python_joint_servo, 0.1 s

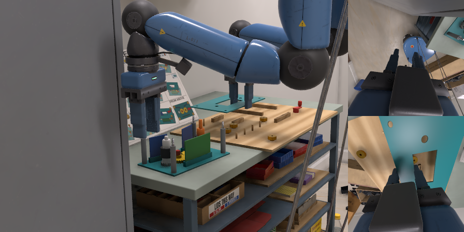R joints 17 1 96 0 -97 -98, 427 -323 93, 1 -1 -100, 99 -15 1, 42. L joints 14 -7 119 0 -112 -14, 371 289 173, 0 0 -100, 0 -100 0, 39. Torso joints 833. Base. Camera -204 1116 451, 51 -83 -24, -86 -51 -4
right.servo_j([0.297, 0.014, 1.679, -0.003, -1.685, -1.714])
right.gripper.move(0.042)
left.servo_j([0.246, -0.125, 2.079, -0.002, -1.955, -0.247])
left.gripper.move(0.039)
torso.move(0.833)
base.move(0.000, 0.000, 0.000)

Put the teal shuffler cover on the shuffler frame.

right.servo_j([0.161, -0.022, 1.746, 0.004, -1.717, -1.566])
right.gripper.move(0.033)
